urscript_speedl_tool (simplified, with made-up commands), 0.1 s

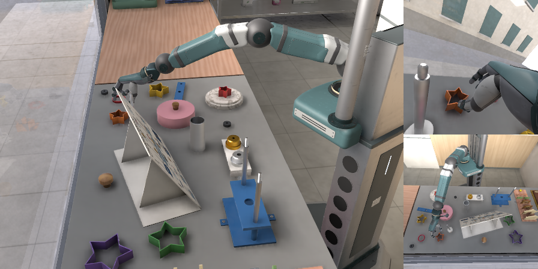R -315 792 1370, -37 90 -22, -85 -23 48, 33, tips 15 14 124, 15 80 125, 6 44 74. Base. Camera 873, 0 57 82, 100 1 0

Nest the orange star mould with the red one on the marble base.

speedl(in_tool([0.008, 0.012, 0.043, 0.00, 0.00, 0.04]), a=5)
rq_move(167)
set_thumb([0.000, 0.000, 0.000])
set_index([0.000, 0.000, 0.000])
set_middle([0.000, 0.000, 0.000])
set_base([0.000, 0.000, 0.00])
